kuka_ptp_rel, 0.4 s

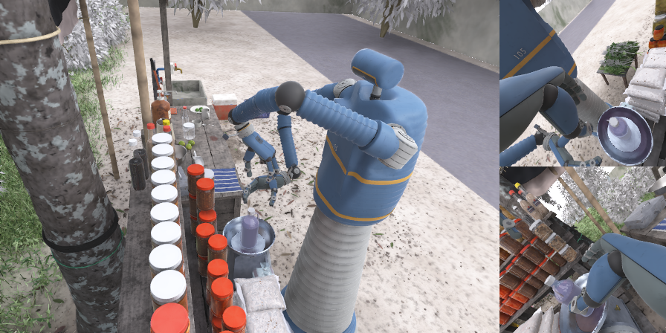R joints 56 44 44 108 -67 70 34, 469 -112 464, 35 90 -26, 93 -36 0, 128, tips 26 -2 198, 37 152 200, 7 152 200, -22 153 194. L joints 115 -6 47 81 -28 -85 -149, 495 -8 701, -1 0 -100, 90 -43 -1, 72, tips 27 -26 198, 42 -124 200, 11 -123 199, -18 -65 106. Torso joints 675. Camera 682 1306 1624, -9 -83 -55, -100 6 7

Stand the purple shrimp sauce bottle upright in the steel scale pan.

END
